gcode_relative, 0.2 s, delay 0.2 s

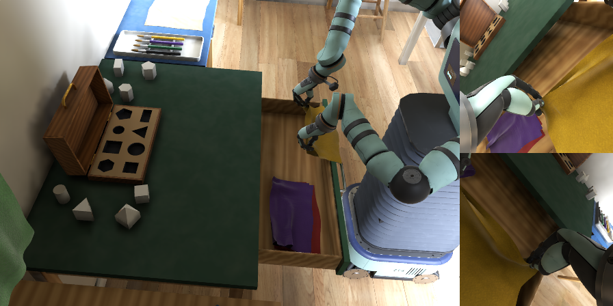R 524 -86 809, -24 0 -97, 97 0 -24, 0, tips 6 32 103, 16 30 100, 3 43 107. L 521 112 808, -24 0 -97, -97 0 24, 0, tips 16 -42 101, 17 -51 106, 5 -29 100. Base. Camera 772 944 1728, 0 -65 -76, -100 -6 5

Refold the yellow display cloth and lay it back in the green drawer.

T1 G91 G1 X18.2 Y0.0 Z-16.0 A0.0 B-1.0 C0.1 S0.0
T2 G91 G1 X17.4 Y-0.1 Z-16.1 A0.0 B-1.0 C0.0 S0.0
